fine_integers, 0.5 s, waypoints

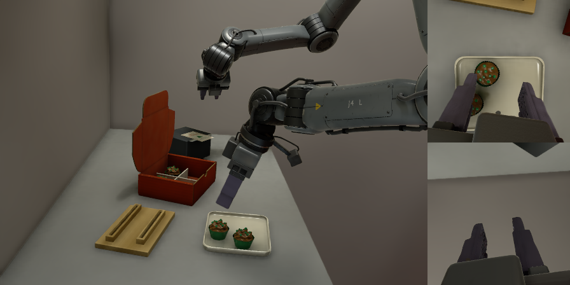R 500 -305 194, 32 -71 -62, 89 46 -6, 34. L 283 198 96, 34 2 -94, 8 -100 1, 53. Base. Camera 71 1015 475, 28 -91 -30, -95 -31 6
50019,-30514,19395,11781,20091,-6429,3422,28323,19780,9609,-30839,-1173,-5444,5346,0,0,0

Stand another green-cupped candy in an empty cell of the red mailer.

50042,-30543,19421,11775,20084,-6431,3422,26817,21425,9597,-30753,-1282,-5371,5346,5,-16,1
